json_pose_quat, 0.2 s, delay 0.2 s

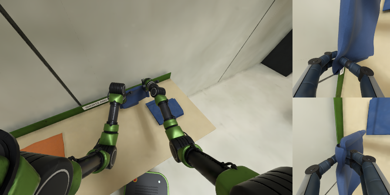R 748 75 1141, 54 34 -77, -63 -44 -63, 4, tips 0 -11 144, 12 10 145, -12 9 146. L 642 247 1141, 68 32 -66, -55 -38 -75, 3, tips 0 3 142, 12 -14 149, -12 -20 145. Base. Head 4 53. Camera 111 7 1837, 60 5 -80, 8 -100 0
{"right": {"position": [0.748, 0.075, 1.141], "rotation": [0.291, -0.833, 0.440, -0.169], "gripper": 0.004, "thumb": [0.000, -0.011, 0.144], "index": [0.012, 0.010, 0.145], "middle": [-0.012, 0.009, 0.146]}, "left": {"position": [0.642, 0.247, 1.141], "rotation": [0.337, -0.796, 0.444, -0.237], "gripper": 0.003, "thumb": [0.000, 0.003, 0.142], "index": [0.012, -0.014, 0.149], "middle": [-0.012, -0.020, 0.145]}, "base": [0.000, 0.000, 0.000], "head": [0.077, 0.921]}

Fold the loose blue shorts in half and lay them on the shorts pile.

{"right": {"position": [0.758, 0.075, 1.142], "rotation": [0.295, -0.829, 0.442, -0.173], "gripper": 0.000, "thumb": [0.000, 0.011, 0.132], "index": [0.012, -0.005, 0.138], "middle": [-0.012, -0.011, 0.136]}, "left": {"position": [0.651, 0.247, 1.142], "rotation": [0.339, -0.794, 0.445, -0.238], "gripper": 0.000, "thumb": [0.000, -0.015, 0.131], "index": [0.012, 0.016, 0.135], "middle": [-0.012, -0.011, 0.141]}}
